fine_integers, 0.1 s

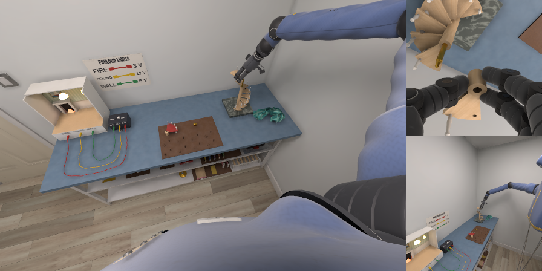R 939 -483 312, 36 21 -91, -50 87 0, 13, tips 0 -17 176, 15 18 177, -15 17 177. Base. Head -14 54. Camera 128 -29 933, 56 -14 -82, -25 -97 0
93863,-48299,31182,-6986,26319,1575,1265,0,-1735,17556,1517,1812,17743,-1517,1748,17721,0,0,0,-2511,9482

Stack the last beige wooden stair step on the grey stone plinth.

96583,-52015,31344,-8745,25914,1866,0,0,-988,17267,1517,1326,17603,-1517,1144,17520,4,-3,1,-2507,9480
